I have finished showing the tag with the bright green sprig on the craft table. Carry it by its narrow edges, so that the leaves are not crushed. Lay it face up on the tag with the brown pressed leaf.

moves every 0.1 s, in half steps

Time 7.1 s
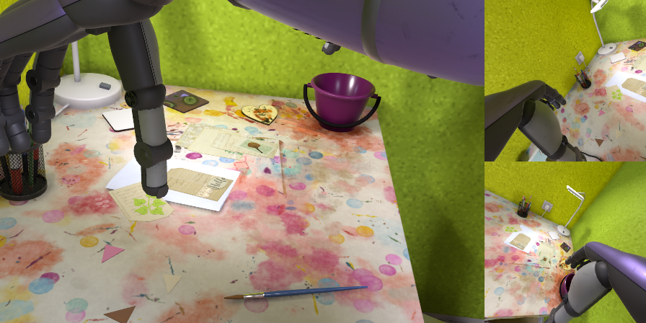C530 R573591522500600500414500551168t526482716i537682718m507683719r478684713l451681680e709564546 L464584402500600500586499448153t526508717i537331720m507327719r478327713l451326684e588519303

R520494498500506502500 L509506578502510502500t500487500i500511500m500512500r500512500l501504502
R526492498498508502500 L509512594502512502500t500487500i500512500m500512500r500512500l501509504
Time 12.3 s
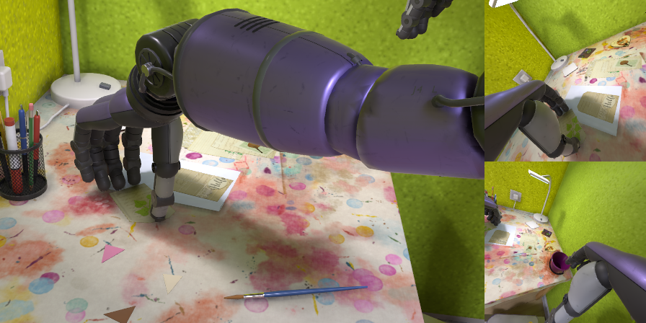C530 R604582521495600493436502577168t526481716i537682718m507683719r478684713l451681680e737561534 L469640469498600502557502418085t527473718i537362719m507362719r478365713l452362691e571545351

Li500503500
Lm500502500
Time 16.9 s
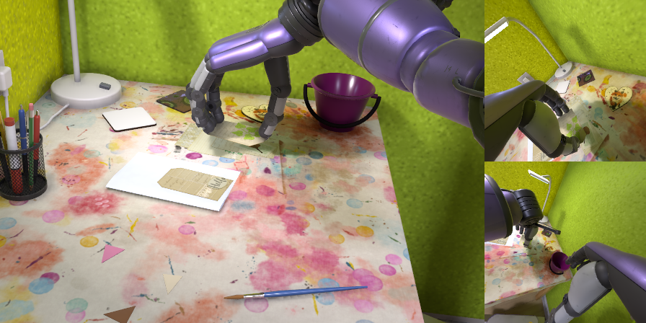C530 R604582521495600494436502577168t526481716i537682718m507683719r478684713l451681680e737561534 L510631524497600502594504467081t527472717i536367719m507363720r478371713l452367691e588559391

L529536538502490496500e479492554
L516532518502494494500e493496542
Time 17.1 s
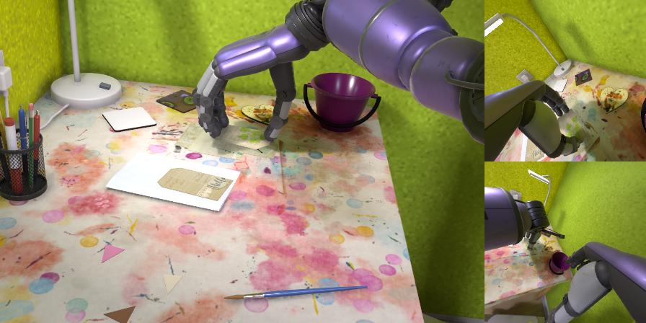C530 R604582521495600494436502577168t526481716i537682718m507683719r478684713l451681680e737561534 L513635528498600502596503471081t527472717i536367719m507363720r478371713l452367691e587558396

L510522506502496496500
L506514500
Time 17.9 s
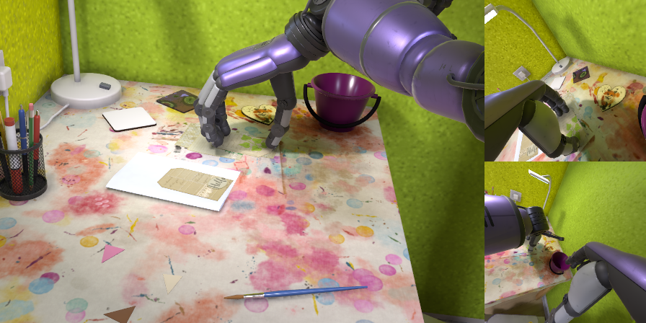C530 R604582521495600493436502577168t526481716i537682718m507683719r478684713l451681680e737561534 L513640528499600503596502472081t527472717i536367719m507363720r478371713l452367691e589559398

Lt499497500i500498500m500502500r500498500l500498500
L502496498t499503500i500493500m500497500r500491500l500492501
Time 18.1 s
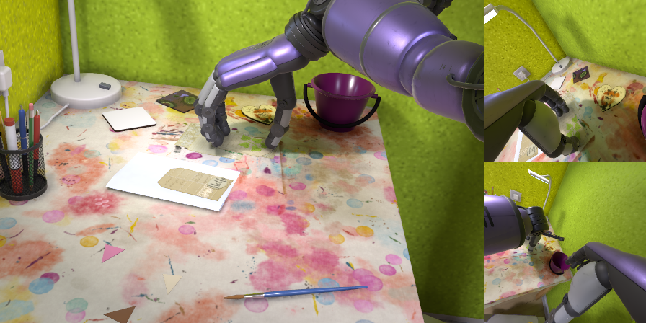C530 R604582521495600493436502577168t526481716i537682718m507683719r478684713l451681680e737561534 L513640528499600503596502472081t527471717i536366719m507363720r478369713l452366691e589559398

Lt499511500i500487500m500491500r500483500l501488500
Lt500513500i500487500m500489500r500484500l500485500
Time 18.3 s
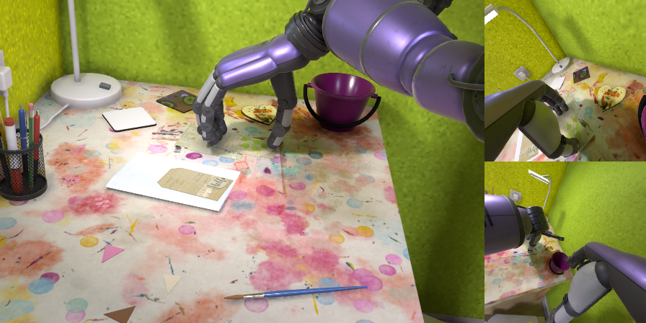C530 R604582521495600493436502577168t526481716i537682718m507683719r478684713l451681680e737561534 L513639528499600503596502472095t526478717i537357719m507357720r478357713l452356692e589559398

Lr500490500l500489499
L502496500
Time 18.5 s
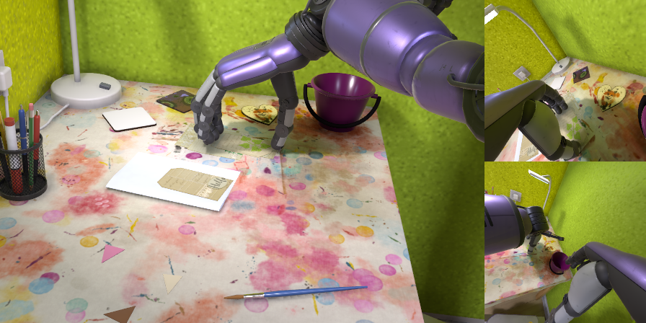C530 R604582521495600493436502577168t526481716i537682718m507683719r478684713l451681680e737561534 L513639528499600503596502472105t526483717i537352719m507352720r478352713l452348691e589559398

L502488500
L502480500
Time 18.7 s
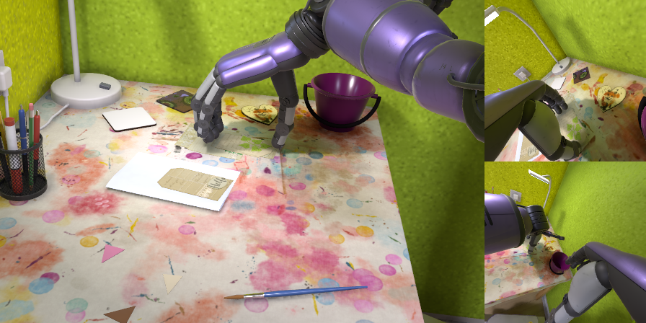C530 R604582521495600493436502577168t526481716i537682718m507683719r478684713l451681680e737561534 L513638528499600503596502472106t526484717i537352719m507352720r478351713l452348691e589559398

L502466496
L502454492
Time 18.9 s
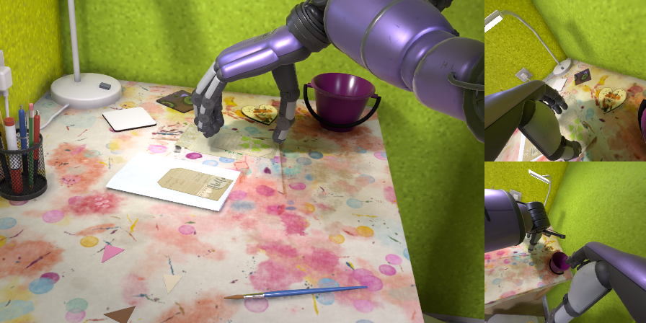C530 R604582521495600493436502577168t526481716i537682718m507683719r478684713l451681680e737561534 L513634528499600503596502472106t526484717i537352719m507352720r478351713l452348691e589559397

L500438484e474492502
L500428476e456486491
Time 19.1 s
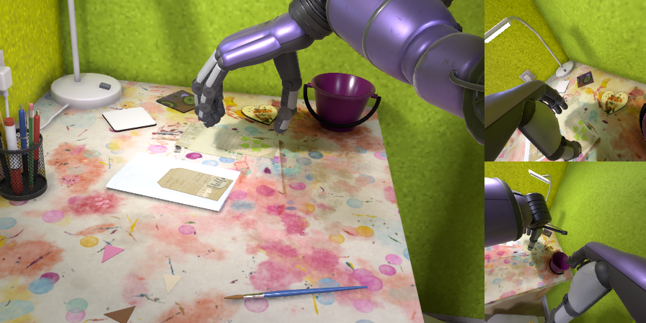C530 R604582521495600493436502577168t526481716i537682718m507683719r478684713l451681680e737561534 L513627526498600504596503472106t526484717i537352719m507352720r478351713l452348691e588559395

L496428470e452484485
L497438466e462488489
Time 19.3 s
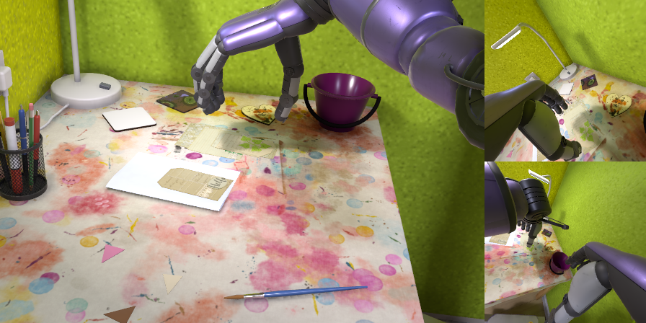C530 R604582521495600493436502577168t526481716i537682718m507683719r478684713l451681680e737561534 L513619523498600504596503472106t526484717i537352719m507352720r478351713l452348691e584557391

L498456468
L500472474
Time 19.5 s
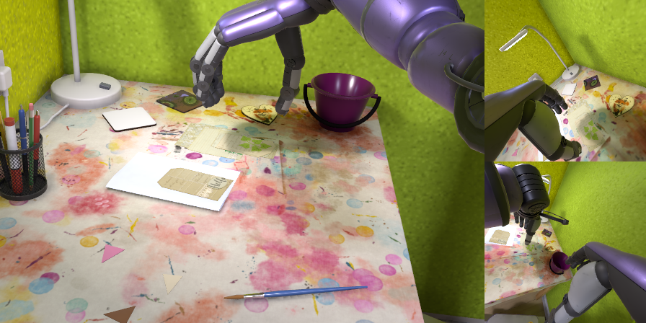C530 R604582521495600493436502577168t526481716i537682718m507683719r478684713l451681680e737561534 L513615520498600504596503472106t526484717i537352719m507352720r478351713l452348691e583557388

L500488484
L500496494
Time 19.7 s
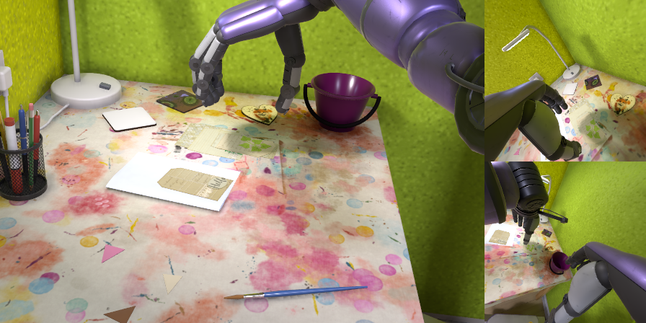C530 R604582521495600493436502577168t526481716i537682718m507683719r478684713l451681680e737561534 L513614518499600504596502472106t526484717i537352719m507352720r478351713l452348691e583557387

hold
hold
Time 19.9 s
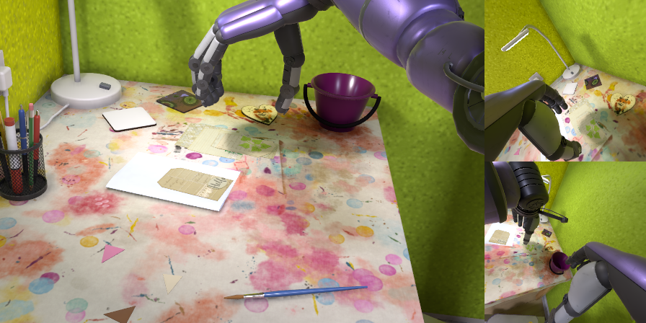C530 R604582521495600494436502577168t526481716i537682718m507683719r478684713l451681680e737561534 L512614519499600503596502472106t526484717i537352719m507352720r478351713l452348691e582557387

hold
hold
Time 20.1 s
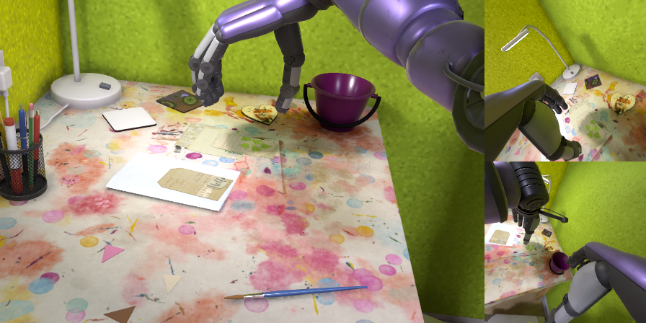C530 R604582521495600493436502577168t526481716i537682718m507683719r478684713l451681680e737561534 L512614519499600503596502472106t526484717i537352719m507352720r478351713l452348691e582557387

hold
hold
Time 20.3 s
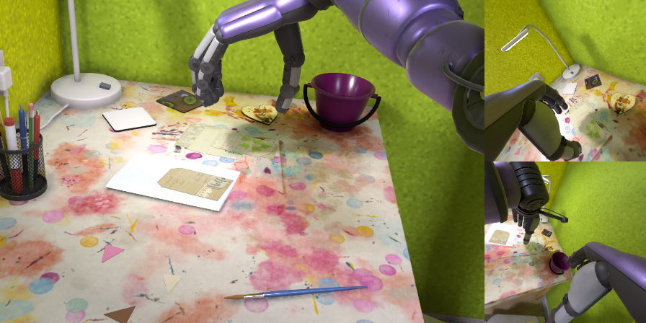C530 R604582521495600494436502577168t526481716i537682718m507683719r478684713l451681680e737561534 L512614519499600503596502472106t526484717i537352719m507352720r478351713l452348691e582557387

hold
hold
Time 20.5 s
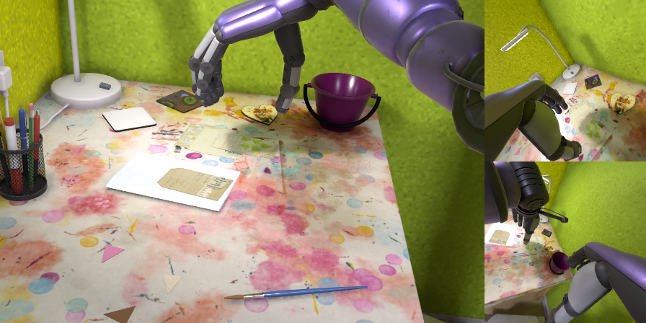C530 R604582521495600493436502577168t526481716i537682718m507683719r478684713l451681680e737561534 L512614518499600503596502472106t526484717i537352719m507352720r478351713l452348691e582557387

hold
hold
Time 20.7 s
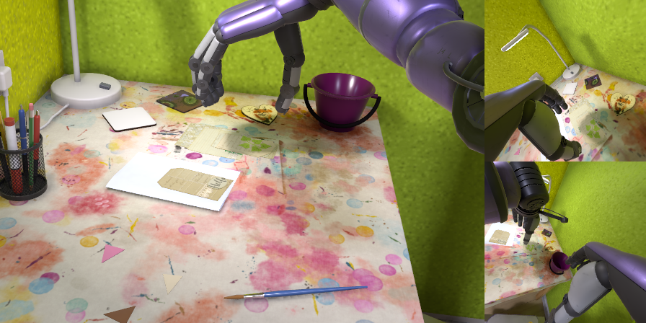C530 R604582521495600493436502577168t526481716i537682718m507683719r478684713l451681680e737561534 L512614518499600503596502472106t526484717i537352719m507352720r478351713l452348691e582557387

hold
hold
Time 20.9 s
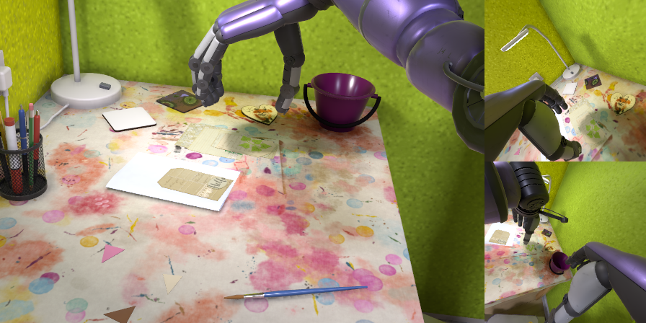C530 R604582521495600493436502577168t526481716i537682718m507683719r478684713l451681680e737561534 L512614518499600503596502472106t526484717i537352719m507352720r478351713l452348691e582557387

hold
hold
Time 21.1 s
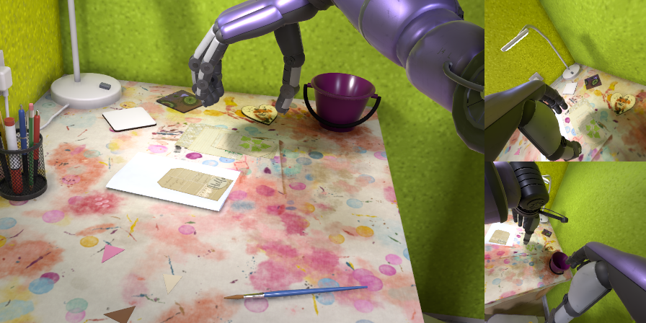C530 R604582521495600493436502577168t526481716i537682718m507683719r478684713l451681680e737561534 L512614518499600503596502472106t526484717i537352719m507352720r478351713l452348691e582557387

done
